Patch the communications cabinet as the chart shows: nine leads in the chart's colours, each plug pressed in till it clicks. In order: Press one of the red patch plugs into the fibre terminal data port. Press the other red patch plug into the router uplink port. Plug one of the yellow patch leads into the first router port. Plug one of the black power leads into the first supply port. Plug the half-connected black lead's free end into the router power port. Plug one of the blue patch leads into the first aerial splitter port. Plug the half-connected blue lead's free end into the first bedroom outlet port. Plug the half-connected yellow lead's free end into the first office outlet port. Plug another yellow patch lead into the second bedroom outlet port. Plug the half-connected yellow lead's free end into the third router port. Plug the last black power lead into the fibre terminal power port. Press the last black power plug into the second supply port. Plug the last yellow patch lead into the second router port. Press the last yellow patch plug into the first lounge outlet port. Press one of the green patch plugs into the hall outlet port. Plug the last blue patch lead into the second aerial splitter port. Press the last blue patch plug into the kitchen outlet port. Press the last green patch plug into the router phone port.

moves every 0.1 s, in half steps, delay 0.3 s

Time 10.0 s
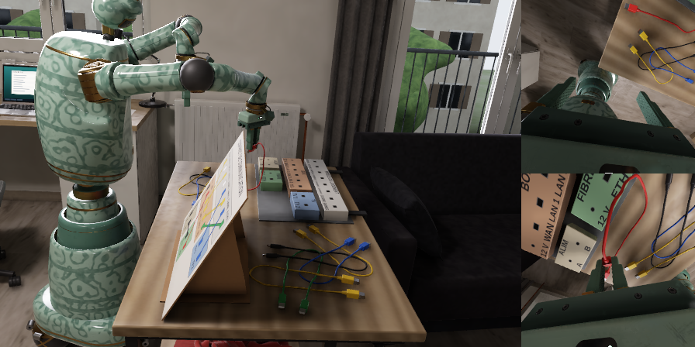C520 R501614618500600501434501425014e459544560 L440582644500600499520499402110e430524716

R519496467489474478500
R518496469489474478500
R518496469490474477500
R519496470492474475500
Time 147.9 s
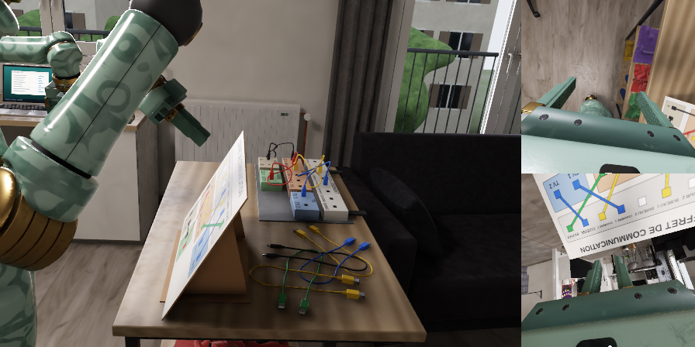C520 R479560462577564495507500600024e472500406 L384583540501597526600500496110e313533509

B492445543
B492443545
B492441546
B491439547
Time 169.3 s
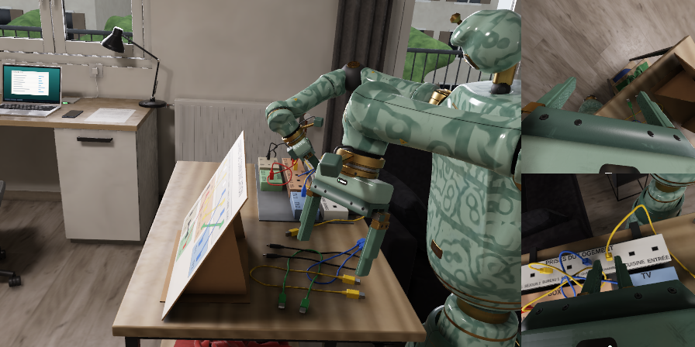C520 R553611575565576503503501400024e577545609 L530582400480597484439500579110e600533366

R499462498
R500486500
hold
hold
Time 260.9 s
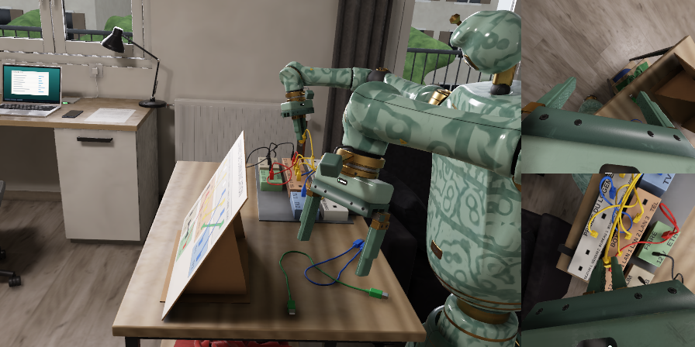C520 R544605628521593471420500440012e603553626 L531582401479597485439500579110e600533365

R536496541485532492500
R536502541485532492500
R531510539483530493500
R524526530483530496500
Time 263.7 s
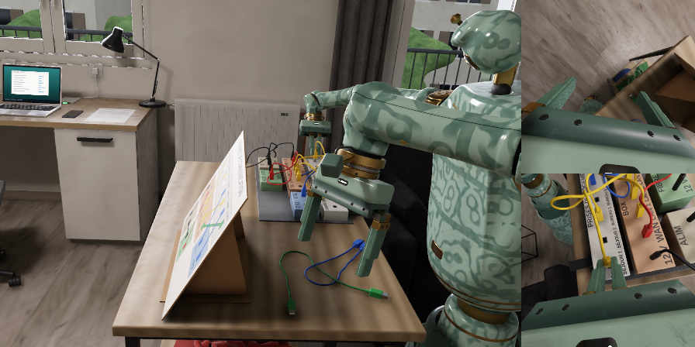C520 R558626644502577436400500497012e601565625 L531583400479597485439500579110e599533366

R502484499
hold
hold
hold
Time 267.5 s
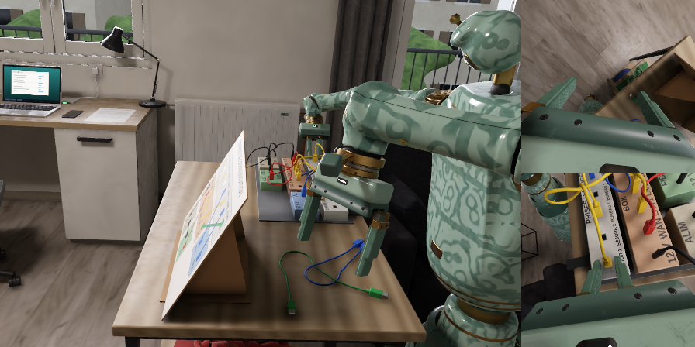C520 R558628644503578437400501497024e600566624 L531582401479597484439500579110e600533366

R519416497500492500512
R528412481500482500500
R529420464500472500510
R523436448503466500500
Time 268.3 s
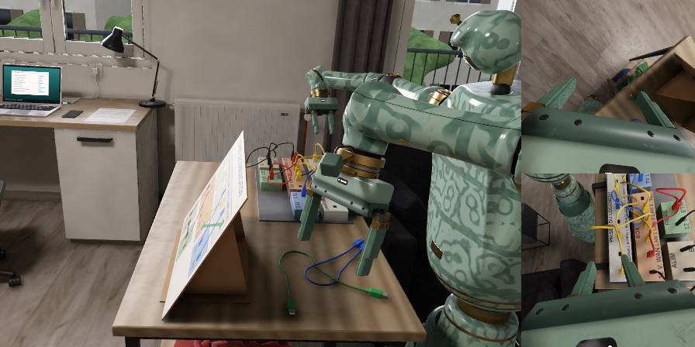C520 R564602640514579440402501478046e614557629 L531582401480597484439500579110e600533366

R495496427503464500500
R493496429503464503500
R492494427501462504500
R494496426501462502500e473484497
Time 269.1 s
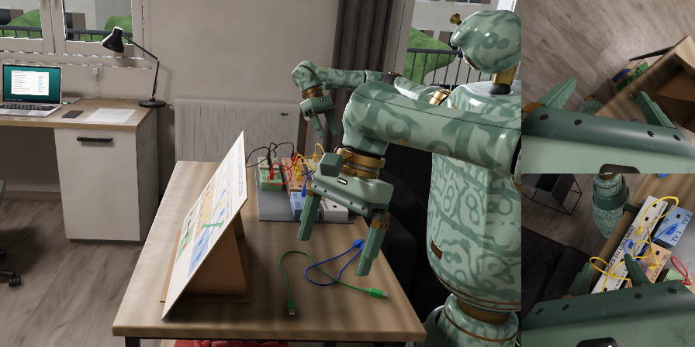C520 R562597607543582462432501426056e610554628 L530582401479597484439500579110e600533366

R491496429502464506500e456482486
R489496430501466507500e454480481
R489496430501466507500
R489496430501464507500
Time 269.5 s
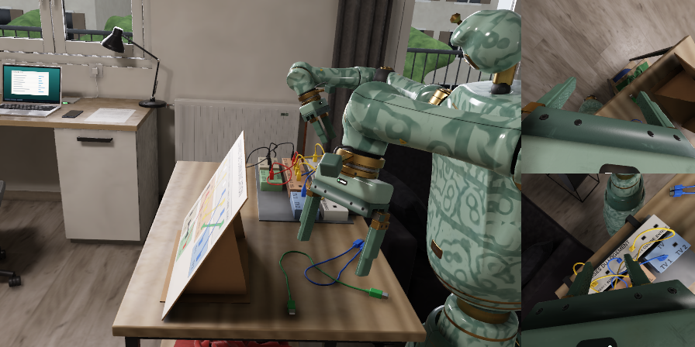C520 R559596591548585477455501410056e601550625 L530583401480597484439500579110e599533366

R488496428501464510500
R488496428499466511500
R486498430498466510500
R485500428498466510500
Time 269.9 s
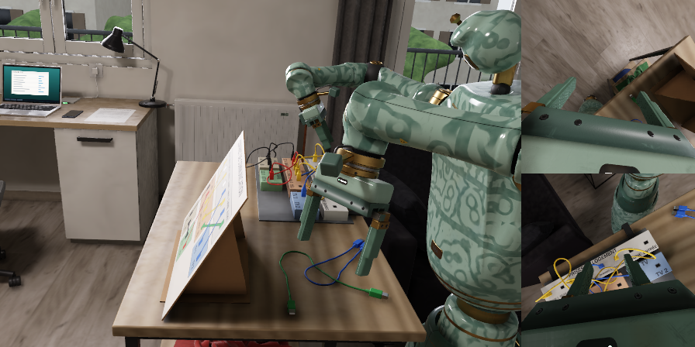C520 R557595576548587492481501402056e590546619 L530582401479597484439500579110e600533366

R485500428499466511500
R485502428498466513500
R485504428496466511500
R484504427495466512500
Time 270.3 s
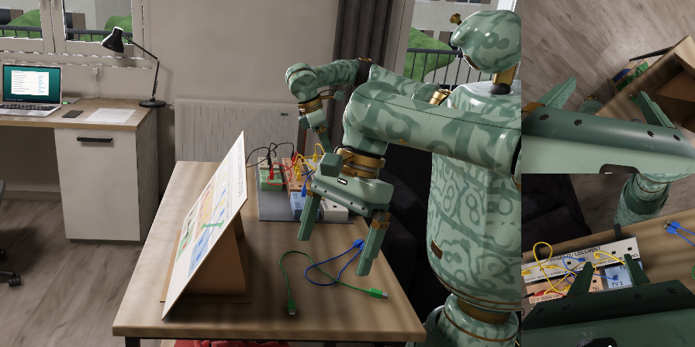C520 R553595560541591504508501400056e578543610 L530582401480597484439500579110e600533366

R482506425493466514500
R482508428492466512500
R481510426492466512500
R481510426491468514500
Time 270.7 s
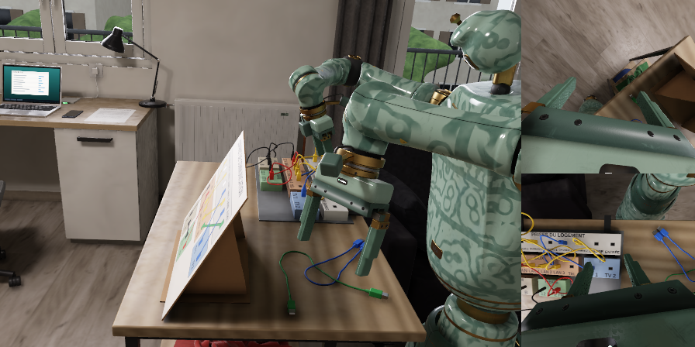C520 R549596544531594512534501406056e568541599 L530582401479597484439500579110e599533366

R481512426489468515500
R481514426488470516500
R479516425486470515500
R478518423485470513500
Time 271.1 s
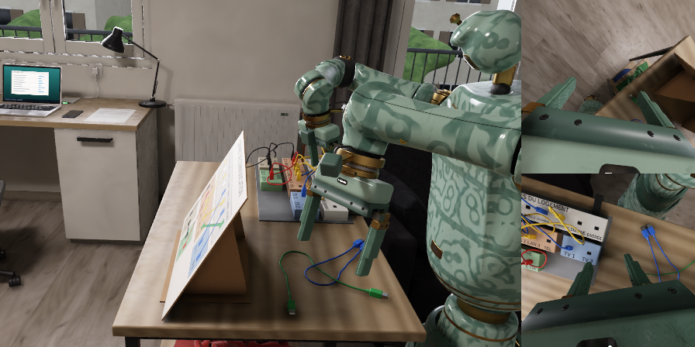C520 R545598527518597513557500418056e561542587 L530582400480597484439500579110e600533366

R479518425483470514500
R479518425482470516500
R481518424481472514500
R480518422478472514500
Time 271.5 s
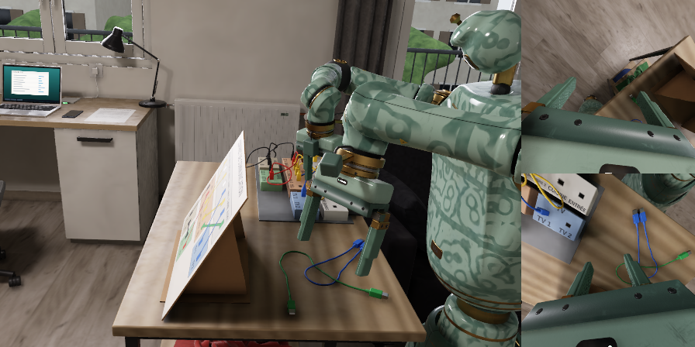C520 R540602511506600506575500434056e556544576 L530582400479597484439500579110e600533366

R480520422476474513500
R480518422475476511500
R480518422474476512500
R481518424471476512500
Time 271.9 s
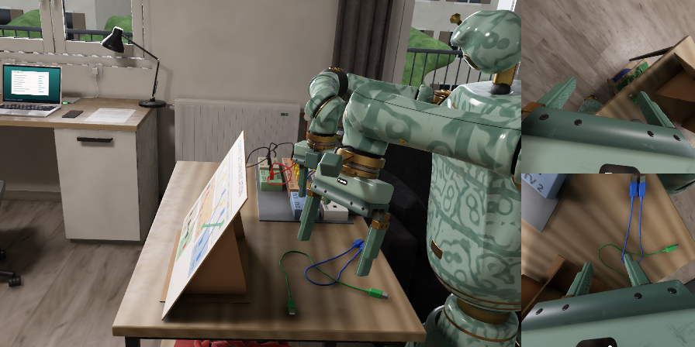C520 R536606494495600492588500452056e553550568 L530582400479597484439500579110e600533366

R482516422470478511500
R482516422468480509500
R481516421468480509500
R481514424467484508500
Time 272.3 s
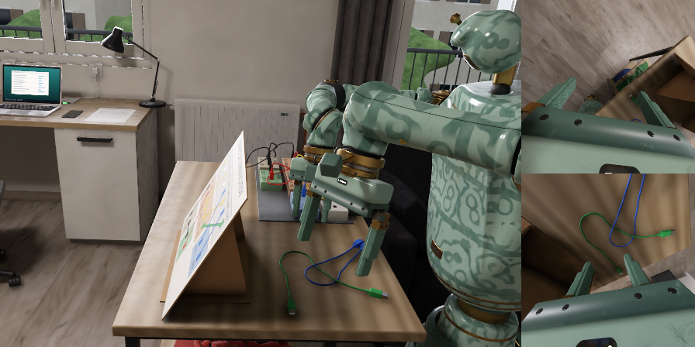C520 R532610476491596472595500469056e551559562 L530582400479597484439500579110e600533366

R481514421466486506500
R482520422466486506500
R485528428464488505500
R485538441466492503500
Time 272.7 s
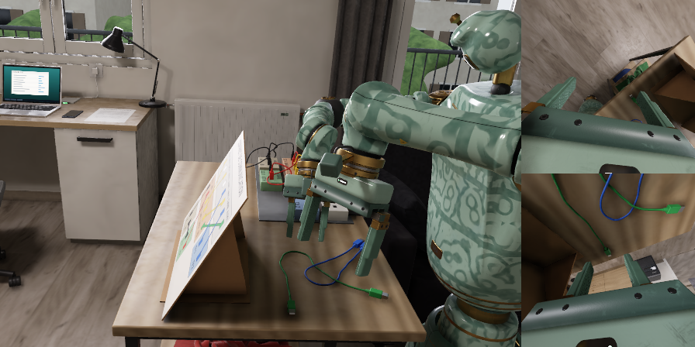C520 R528613459492586449599500483056e551570556 L530582400479597484439500579110e600533366

R487546455470494505500
R493546474479496503500
R497538487486498502500
R497524497
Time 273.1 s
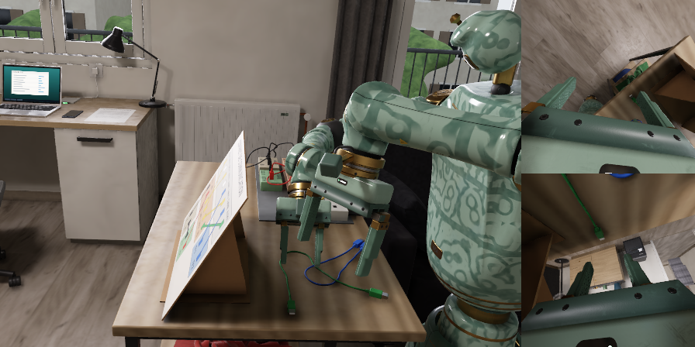C520 R525621444495571429600499492056e555585550 L530582400479597484439500579110e600533366

hold
hold
hold
R495518497500494500468
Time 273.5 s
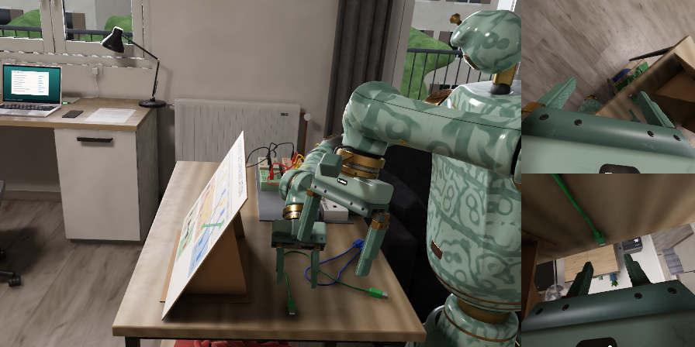C520 R525627441496564424600500495056e557590549 L530582400479597484439500579110e600533366

R489536494500490500500
R493538495
R497536500
R501528502
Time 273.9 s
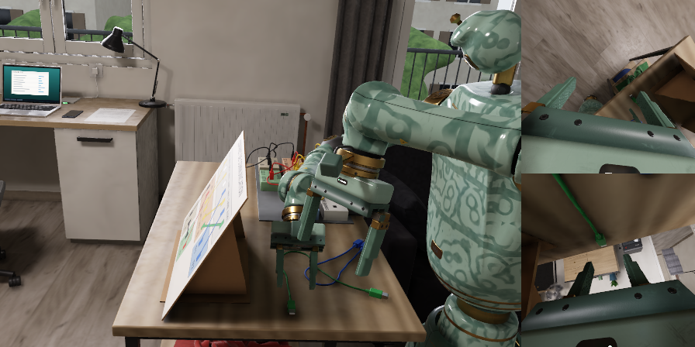C520 R524630440498564424600500497025e558592546 L531582401479597484439500579110e600533366

R501522502
R500514500500500500500
R500506500
hold
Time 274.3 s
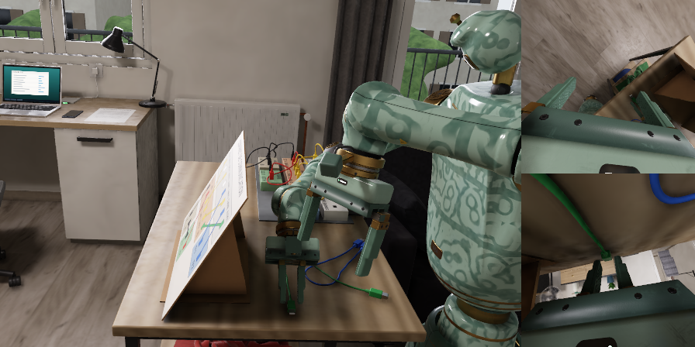C520 R523638440499564423600500499024e560595545 L531582401479597484439500579110e600533366

hold
hold
R500502500500500500476
hold
hold
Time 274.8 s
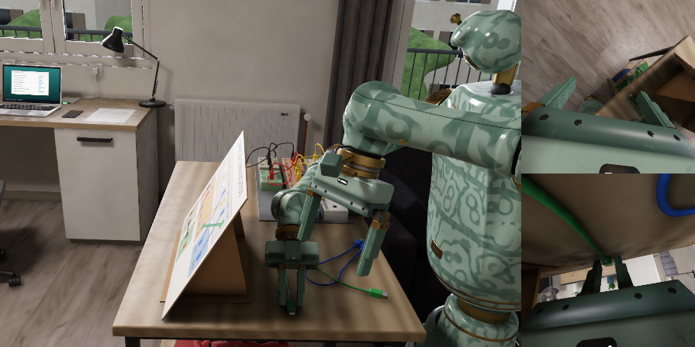C520 R523639440499564423600500499024e560595545 L531582400479597484439500579110e600533366

R503502500
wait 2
R502478499502504499500
R500454500502512499500
R495436504503522500500
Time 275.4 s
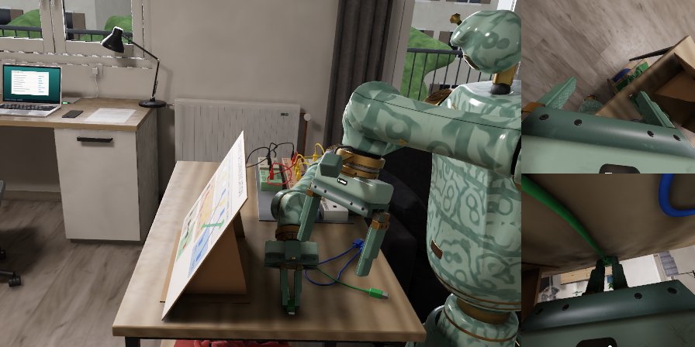C520 R523639440499564423600501499014e560595545 L530582401479597484439500579110e600533366

R495434510506530500500
R493440522509534498500
R492446536507536496500
R491462553507536496500
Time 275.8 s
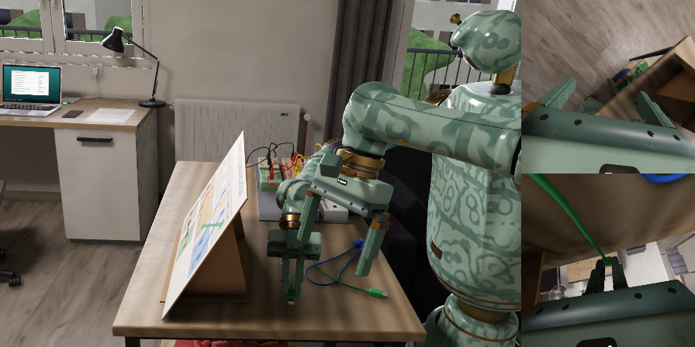C520 R522629441490565425599500486014e556589549 L530582400479597485439500579110e600533365

R489478563510536496500
R488486569513536494500
R490494570513534491500
R491498572513534491500
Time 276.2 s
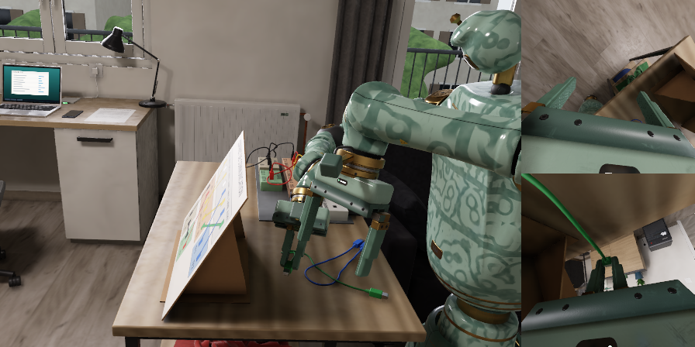C520 R520619450471570434592500460014e554582557 L530582400479597485439500579110e600533365

R492498573513532491500
R495498573514532488500
R497498572515532484500
R499498572515530484500
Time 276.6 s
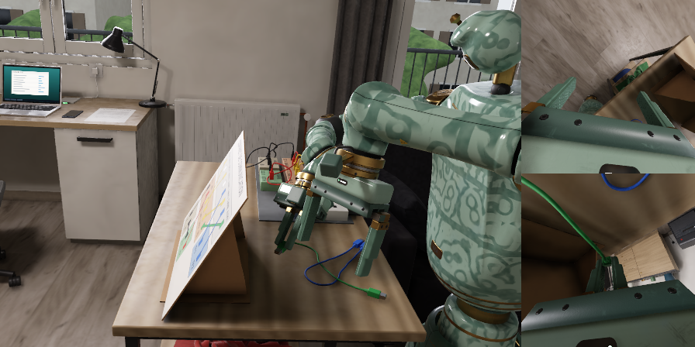C520 R517617465460577450578500437014e554577565 L530582400479597485439500579110e600533365

R507498571515528481500
R512500574516528478500
R516498573514528477500
R521498569514526477500
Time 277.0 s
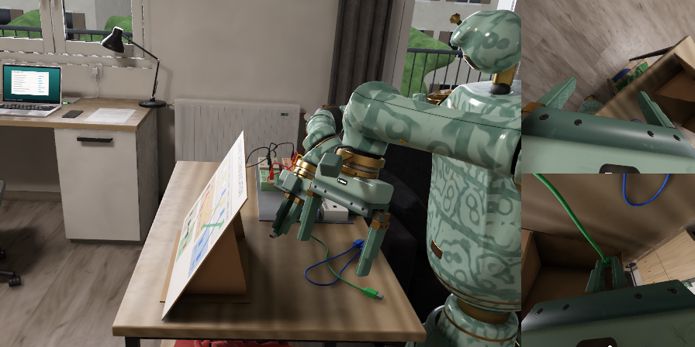C520 R516616479458584465563500423014e554573570 L530582400479597485439500579110e600533365

R525500568514524474500
R532498567513522473500
R535498565512520471500
R540498564512520468500
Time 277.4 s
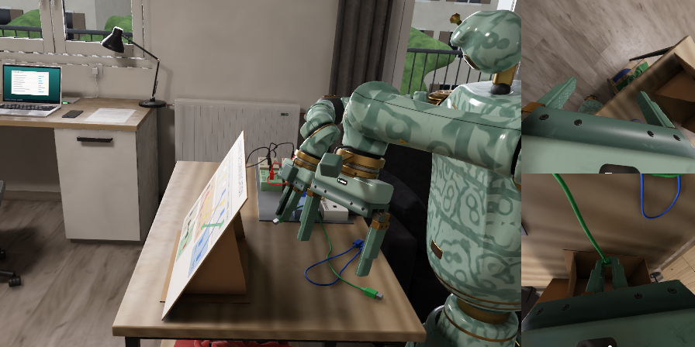C520 R520616497468593485543500410014e555566577 L530582400479597485439500579110e600533365

R541498562511520467500
R546498558509516465500
R550496557507514465500
R552496556507514465500
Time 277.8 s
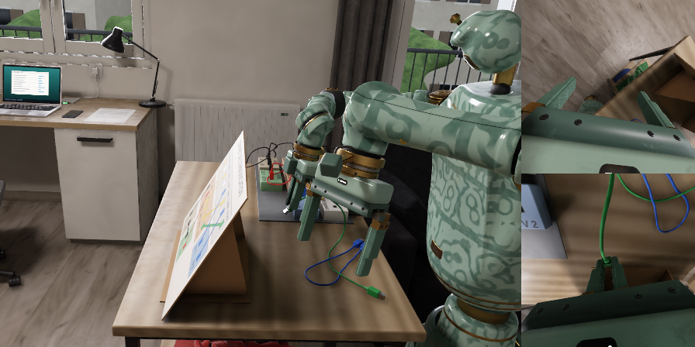C520 R527615512487599497528501404014e557563584 L530582400479597485439500579110e600533365

R552496553507514462500
R553494552507512462500
R555494550504510462500
R556494552502508463500
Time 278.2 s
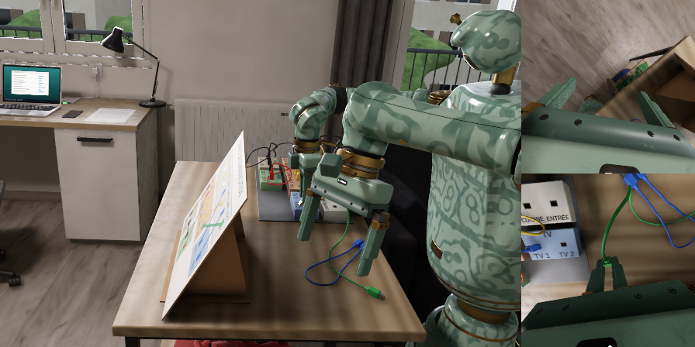C520 R538614524511599502516500401014e561561591 L531582401479597485439500579110e600533365

R553494552502506463500
R553494549503506460500
R553500549503506460500
R545518543501504465500
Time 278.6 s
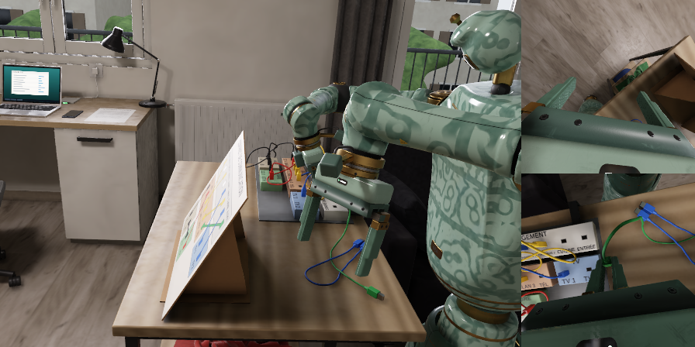C520 R549613536537593503508500400014e565561598 L530582401479597485439500579110e600533365

R533532532499502472500
R521538518500502484500
R511536506500500494500
R503520500
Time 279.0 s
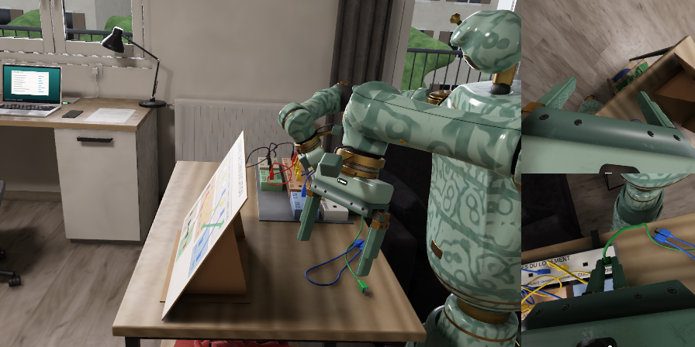C520 R559616546560580503504501400014e569564603 L531582401479597485439500579110e600533365

R500506500
hold
hold
R499508498
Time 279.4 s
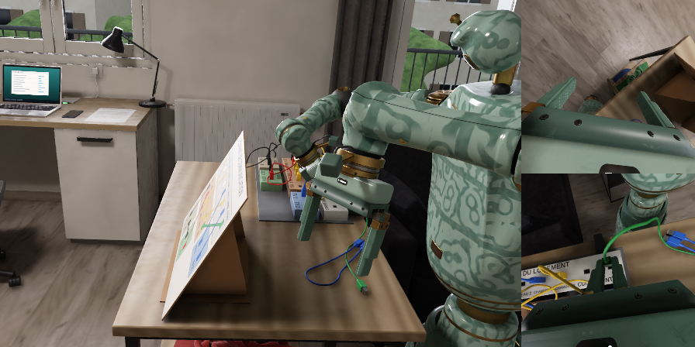C520 R561622548564577503504501400014e570566603 L530582400479597485439500579110e600533365

R497516500501502502500
R499514498
R500508500
R500508500
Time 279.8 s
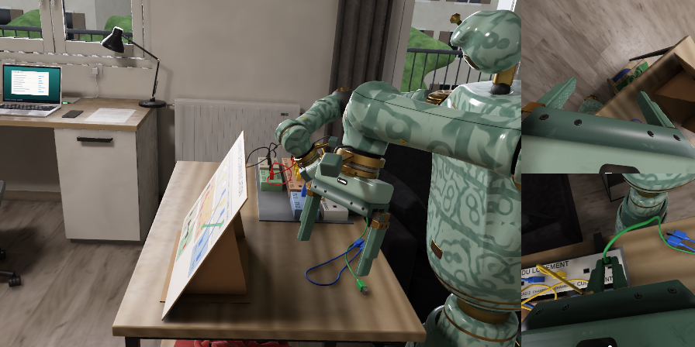C520 R561624548564577503503501400014e570567602 L531582401479597484439500579110e600533366

R501510502
R503510500
R503510500
R503508500
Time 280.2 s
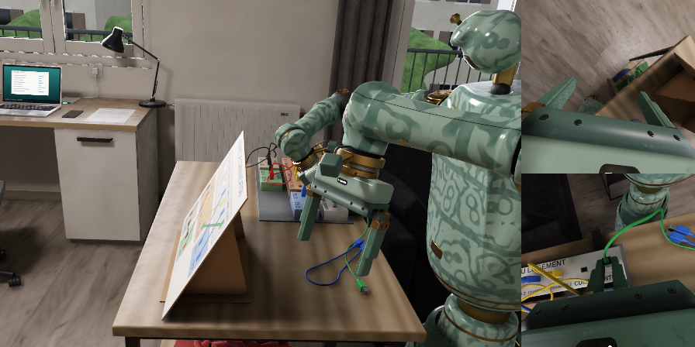C520 R560626548564577503503501400014e569568602 L531582401479597484439500579110e600533366

hold
hold
R503512500
R503520500
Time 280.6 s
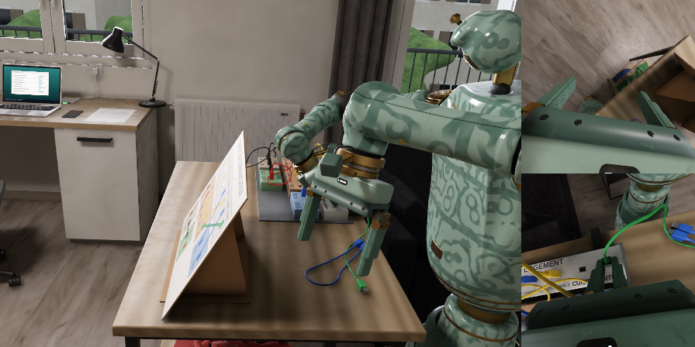C520 R560627548564577503503501400014e569569602 L530582400479597484439500579110e600533366

R506522500
R506520500
R506518500
hold
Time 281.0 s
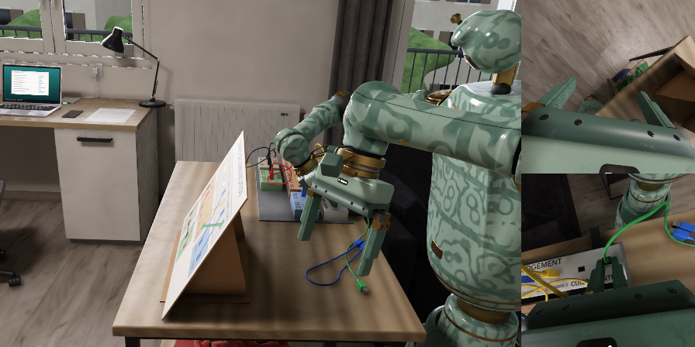C520 R560629548564577503503501400014e569570601 L531582400479597485439500579110e600533366

R504512502
R503504500
R500500500
R500496500
R500494500
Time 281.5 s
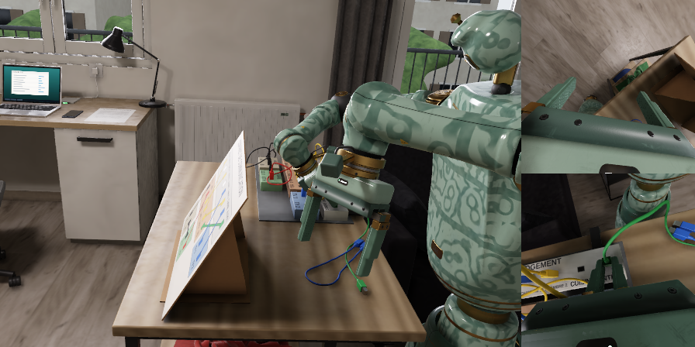C520 R560629548564577503503501400014e569570602 L531583400479597485439500579110e599533366

hold
hold
R499496498
R499498498500500500510
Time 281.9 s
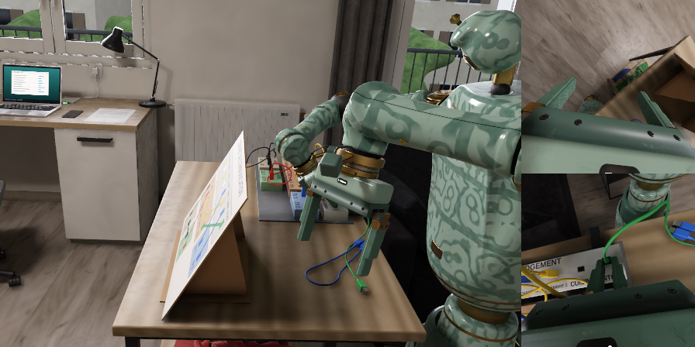C520 R560629548563577503503501400014e570570602 L530582401479597484439500579110e600533365

hold
R498496501
R490478501
R479458500
R476436500
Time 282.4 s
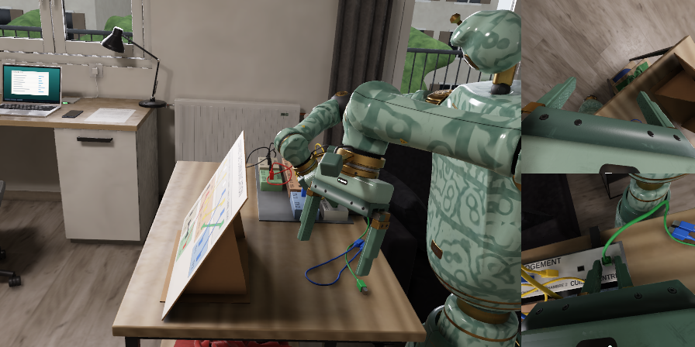C520 R560629547563577503503501400024e569569602 L531582400479597485439500579110e600533365

R477422499501502502503
R485428498502512509500e505474509
R490442495500522516500
R493456495502528520500
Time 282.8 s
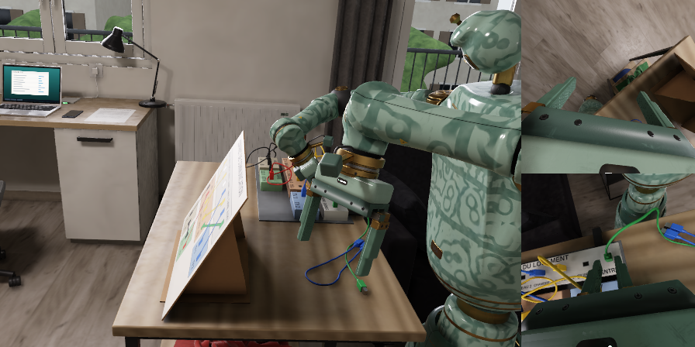C520 R555618548563578502502501400024e568562601 L530582400479597484439500579110e600533366

R493464492503530521505
R494470484504530520500
R494474478506530519503
R495480473506528519500
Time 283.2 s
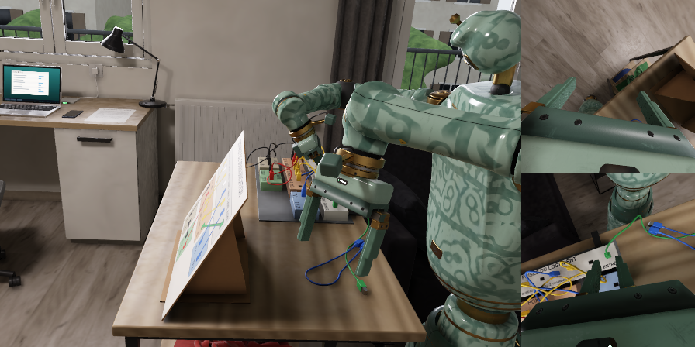C520 R553605546552585493485501401032e572560606 L530582401479597484439500579110e600533366

R496486469506528519500
R497494466507530517500
R495498464509530519505
R495502464510530518500
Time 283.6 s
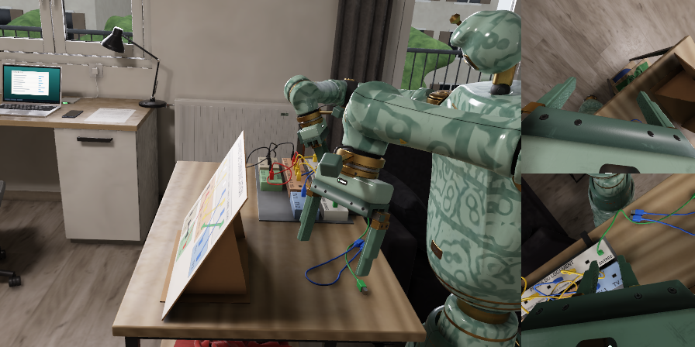C520 R551600541536592487463501407035e573561607 L530582401480597484439500579110e600533365

R498506464512530516500
R498508467512528516500
R498506467512530516500
R498506467513530515500
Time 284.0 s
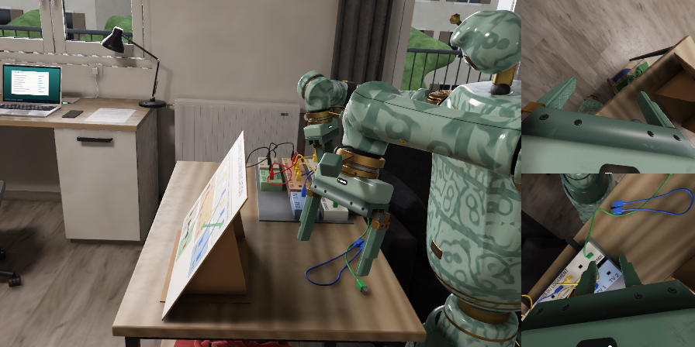C520 R550600533520597488442501418040e570562603 L531582401479597484439500579110e600533366

R499506469516528515500
R499506469516528512500
R502506469516530512500
R503508470516530512500
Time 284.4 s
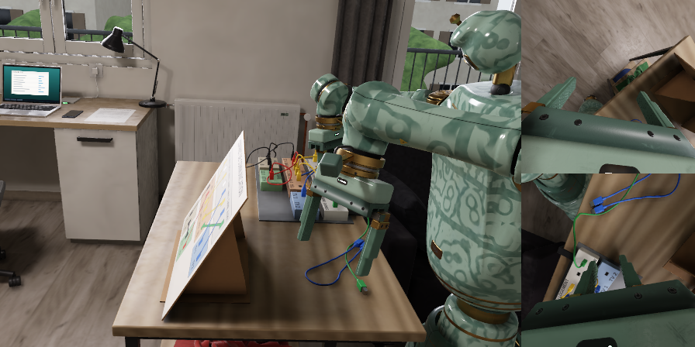C520 R550602525506600495425501434040e564562596 L531582401479597484439500579110e600533366

R505508472518528511500
R508510472518528508500
R509510471519530507500
R510510472519530507500e479474436
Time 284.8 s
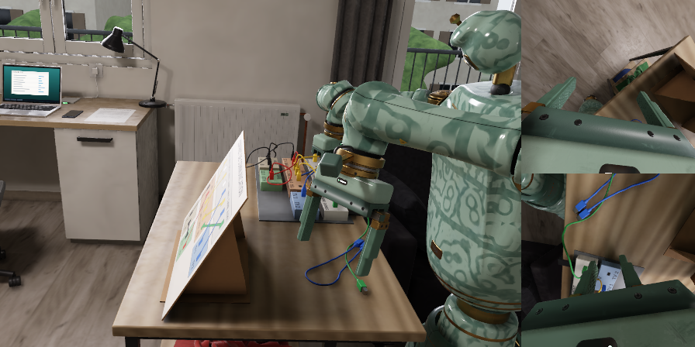C520 R550604519496600508412500452040e557560584 L530582401479597484439500579110e600533366

R513510473519528507500e483468438
R517510474520528504500e486474435
R520512477520530501500e489480435
R520514480520528501500e491486438
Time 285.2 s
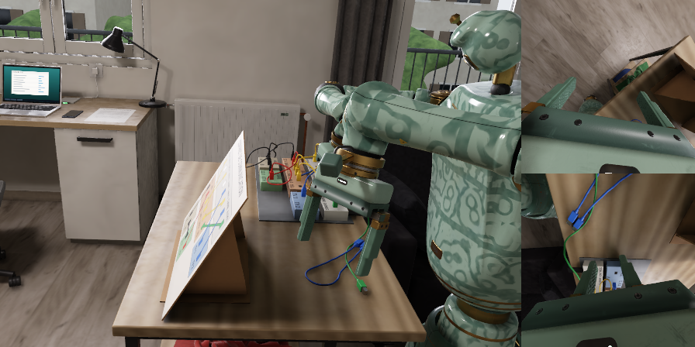C520 R552606512494597524403500474040e553555570 L530582400479597484439500579110e600533366

R523514480520528501500e494496441
R527514482520530501500
R529514485520530498500
R528516486520528496500
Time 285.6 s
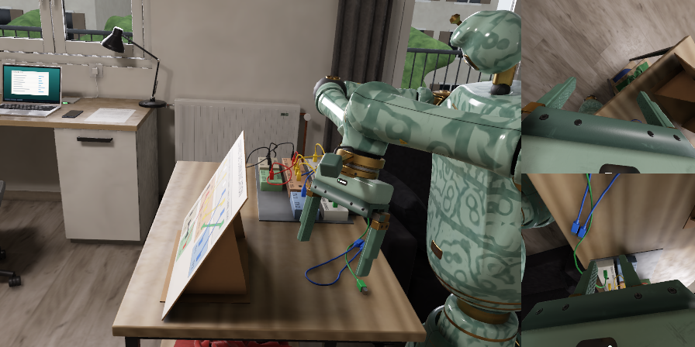C520 R556609507499592540400501496040e551552556 L530583400480597484439500579110e599534366

R528518486520528496500
R528522486520528496500
R526522488519530494500
R526524490517530493500
